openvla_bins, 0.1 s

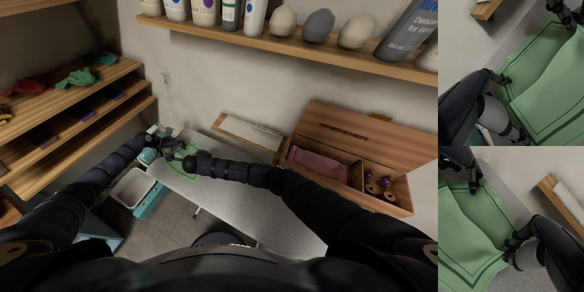R -94 95 767, 0 58 81, 22 -79 57, 0, tips 15 36 125, 25 49 125, 6 50 126, -10 43 56, -22 42 51. L -248 37 846, 0 58 81, -75 54 -38, 96, tips 15 12 123, 24 -103 125, 6 -108 125, -10 -40 66, -22 -39 59. Base. Head 0 54. Camera 1603, 0 -58 -81

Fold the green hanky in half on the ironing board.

128 128 128 128 128 128 1 128 128 128 128 128 128 128 128 128 128 128 128 128 128 128 128 128 128 128 128 128 255 128 128 128 128 128 128 128 129 128 128 128 128 128 128 128 128 128 128 128 128
